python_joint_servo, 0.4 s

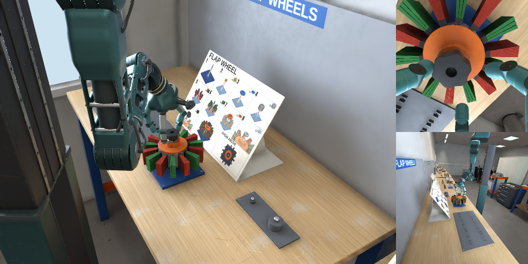R joints -87 -5 119 -31 -88 -132, 154 300 142, 0 1 -100, -85 -53 0, 67, tips 0 -46 153, 35 20 152, -35 20 153. Torso joints 832. Base. Camera 244 -615 765, 1 83 -56, 100 -1 0
arm.servo_j([-1.510, -0.087, 2.084, -0.545, -1.540, -2.302])
arm.gripper.move(0.067)
arm.move_thumb(0.000, -0.046, 0.153)
arm.move_index(0.035, 0.020, 0.152)
arm.move_middle(-0.035, 0.020, 0.153)
torso.move(0.832)
base.move(0.000, 0.000, 0.000)

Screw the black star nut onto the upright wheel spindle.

arm.servo_j([-1.489, -0.127, 2.121, -0.544, -1.542, -2.313])
arm.gripper.move(0.052)
arm.move_thumb(0.000, -0.034, 0.151)
arm.move_middle(-0.036, 0.020, 0.152)
